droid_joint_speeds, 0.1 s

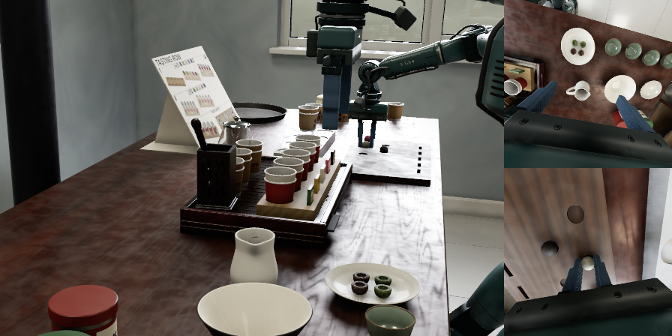R joints 79 78 -98 71 -86 71 -97, 414 -582 30, 0 -1 -100, 100 1 0, 21. L joints -18 114 31 106 115 -95 27, 381 387 301, 0 0 -100, 0 100 0, 110. Torso joints 337. Base. Camera 264 1299 476, 24 -93 -27, -97 -26 2

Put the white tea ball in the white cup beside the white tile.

[0.12, 0.08, 0.08, 0.11, -0.07, 0.20, 0.05, 0.84, 0.01, -0.01, 0.00, 0.00, 0.00, 0.00, 0.00, 0.00, 0.000, 0.000, 0.000, 0.00]
